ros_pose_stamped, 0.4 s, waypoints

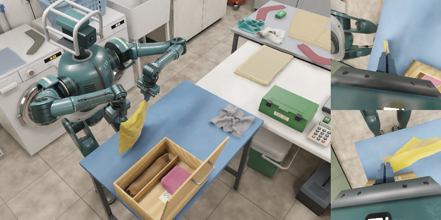R 327 -71 1064, -23 1 -97, 2 100 0, 3. L 306 145 1034, -21 -1 -98, 97 12 -21, 3. Base. Camera 1146 -596 2084, -48 50 -72, 75 66 -4
right_pose: {position: {x: 0.3269, y: -0.0713, z: 1.0644}, orientation: {x: -0.009, y: -0.993, z: -0.003, w: 0.115}}
right_gripper: {position: 0.0026}
left_pose: {position: {x: 0.3062, y: 0.1446, z: 1.0344}, orientation: {x: -0.659, y: -0.744, z: 0.075, w: 0.076}}
left_gripper: {position: 0.0027}
base: {forward: 0.0000, left: 0.0000, turn_left: 0.000}

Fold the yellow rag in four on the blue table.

right_pose: {position: {x: 0.3089, y: -0.0330, z: 1.0816}, orientation: {x: -0.009, y: -0.991, z: -0.007, w: 0.136}}
right_gripper: {position: 0.0057}
left_pose: {position: {x: 0.2997, y: 0.1912, z: 1.0669}, orientation: {x: -0.685, y: -0.718, z: 0.089, w: 0.090}}
left_gripper: {position: 0.0049}
base: {forward: 0.0000, left: -0.0005, turn_left: 0.000}
